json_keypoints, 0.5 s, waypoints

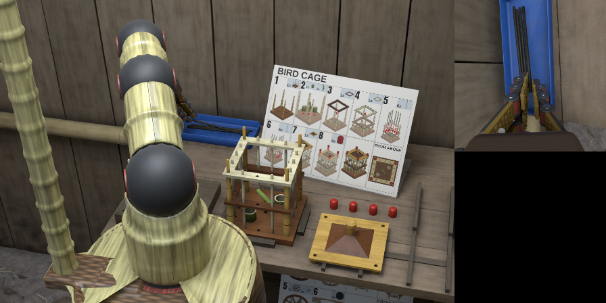R 879 219 86, 42 -29 -86, -88 8 -46, 6. Base. Camera -889 -359 1261, 79 20 -58, 22 -97 -4
{"arm": {"points": [828.3, 253.1, 189.0, 890.4, 217.8, 91.8, 867.7, 219.8, 79.9]}, "base": [0.0, 0.0, 0.000]}

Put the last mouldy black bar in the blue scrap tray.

{"arm": {"points": [852.9, 235.3, 142.3, 916.7, 226.5, 40.5, 899.0, 228.1, 31.2]}, "base": [0.4, 0.1, 0.000]}
